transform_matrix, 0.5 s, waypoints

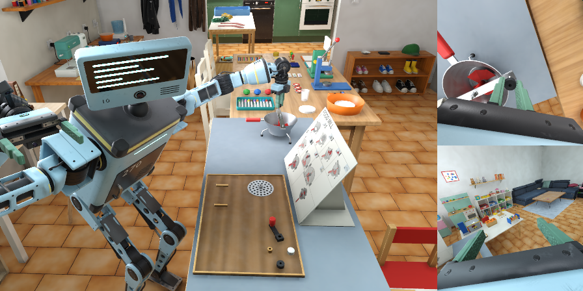R 340 -418 492, 98 -13 -17, -12 -99 9, 110. L 348 774 136, 0 0 -100, 18 98 0, 23. Base. Camera 941 -700 823, -48 71 -51, 84 54 -3
right matrix: 0.177 -0.115 0.977 0.340 0.069 -0.989 -0.129 -0.418 0.982 0.090 -0.167 0.492; gripper: 0.110
left matrix: -0.984 0.176 0.002 0.348 0.176 0.984 -0.005 0.774 -0.002 -0.004 -1.000 0.136; gripper: 0.023
base: 0.000 0.000 0.000

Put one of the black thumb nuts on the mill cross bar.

left matrix: -0.984 0.177 0.001 0.346 0.177 0.984 -0.005 0.774 -0.002 -0.005 -1.000 0.129; gripper: 0.013
